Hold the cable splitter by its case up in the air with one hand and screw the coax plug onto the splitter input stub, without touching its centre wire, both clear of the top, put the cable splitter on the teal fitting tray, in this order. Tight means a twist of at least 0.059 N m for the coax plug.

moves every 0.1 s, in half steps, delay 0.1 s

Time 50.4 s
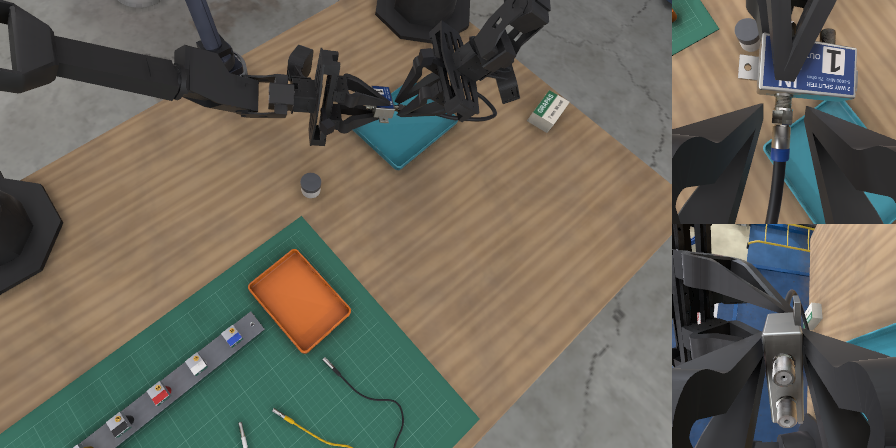C566 R526637362599513509490596474017 L531639360440580495490499600024

hold
hold
L499486498495500496500
L499488498495500494500
hold
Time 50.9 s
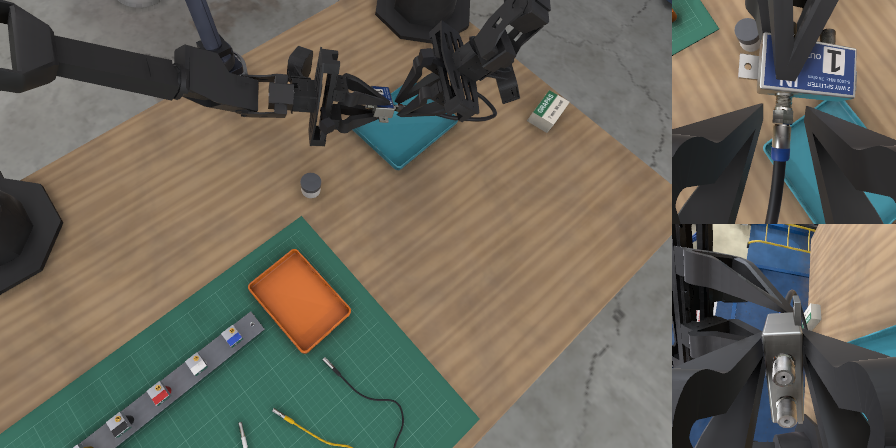C566 R526637362599513509490596473017 L532639360441580495490498600024

hold
hold
hold
L497482495494500498476
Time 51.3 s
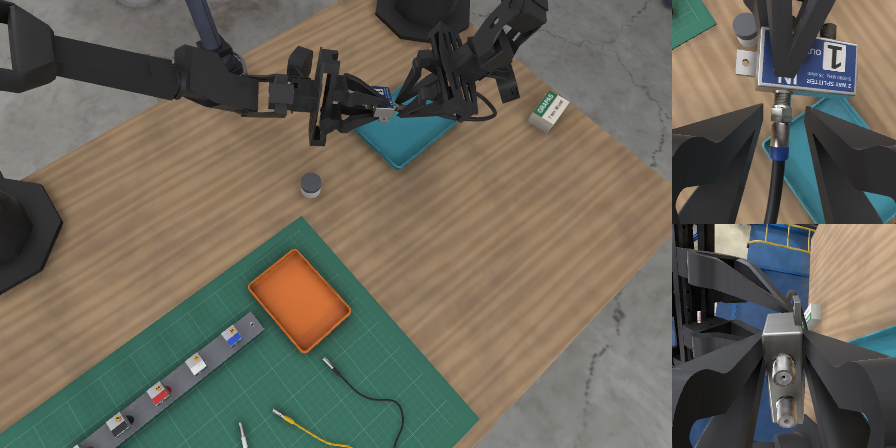C566 R526637362599513509490596473017 L532639360442582496490498600024

hold
hold
hold
R502464499500500492500
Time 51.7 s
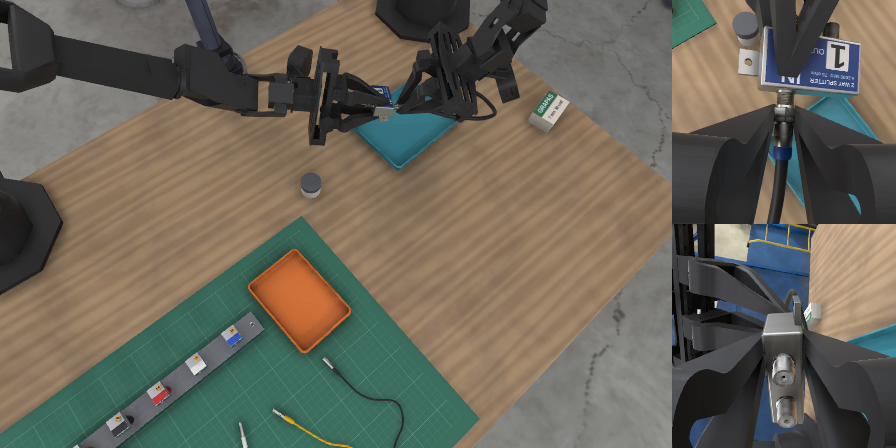C566 R526637363599513509490596473017 L532639360443582496490498600010

hold
R502464499525502495500
R502464499567506499500
R502464499608512503500
R502464499632514505500 L497482495
R500464500640516507500
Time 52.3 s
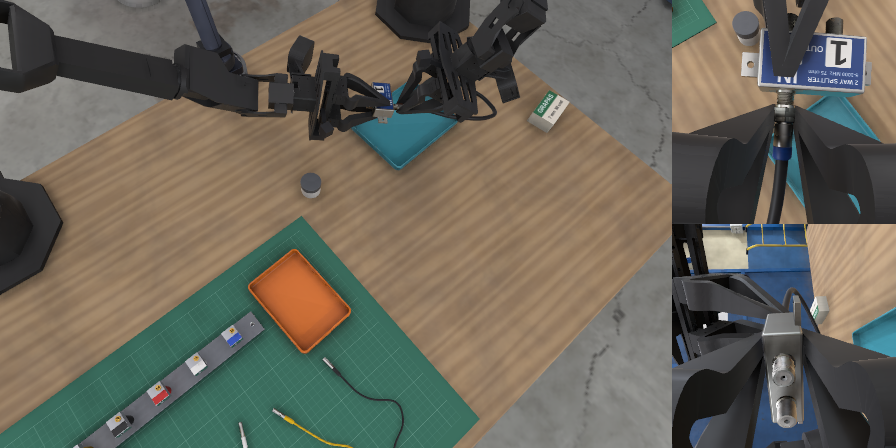C566 R526637363599512509487599509017 L532640360443582496490498600010

R500464500644516506500
R500464500644516506500
R500466500644516506500
R502466501642516508500
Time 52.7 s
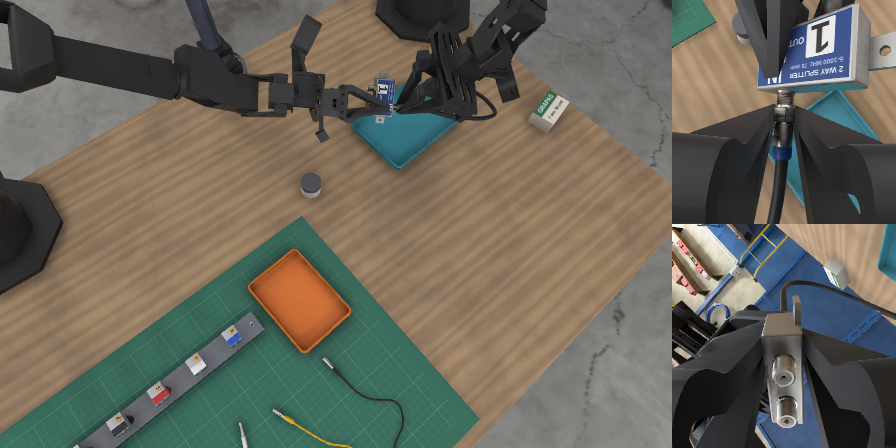C566 R526637363599512509486561578017 L532640360443582496490498600010

R502466499642516508500
R502466499644516508500
R502466501644514506500
R500466500644514506500
